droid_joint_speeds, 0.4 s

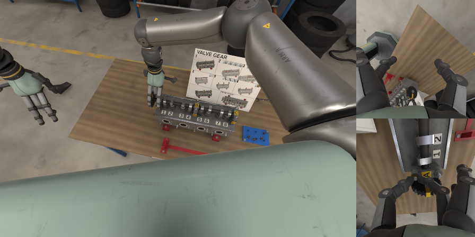R joints 93 -1 -112 69 -71 11 3, 566 32 203, -1 0 -100, -93 38 1, 7, tips 0 -13 144, 23 88 140, 0 12 146, -23 88 140. L joints 125 65 -130 100 -80 12 -50, 491 453 315, 0 1 -100, 99 16 0, 83, tips 0 52 145, 23 -102 130, 0 -49 146, -23 -102 129. Torso joints 855. Base. Camera 118 -4 781, 44 -6 -90, -13 -99 0

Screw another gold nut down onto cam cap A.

[-0.03, -0.01, 0.05, -0.03, -0.06, -0.04, 0.29, 0.91, 0.000, -0.012, 0.002, 0.000, -0.006, 0.003, 0.000, 0.015, 0.004, 0.000, -0.005, 0.003, 0.00, 0.00, 0.00, 0.00, 0.00, 0.00, 0.00, 0.33, 0.000, 0.000, 0.000, 0.000, 0.000, 0.000, 0.000, 0.000, 0.000, 0.000, 0.000, 0.000, -0.001, 0.000, 0.000, 0.000]
